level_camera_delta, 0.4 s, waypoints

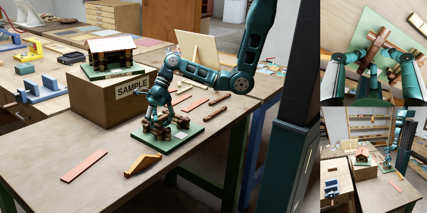R -5 574 1033, -3 100 2, 67 0 74, 41, tips 0 -29 153, 25 14 152, -25 14 152. Base. Camera 648, 0 44 90, 100 -1 0

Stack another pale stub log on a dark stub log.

R530467541500520496513t500492499i508504500m493505500 B500500500
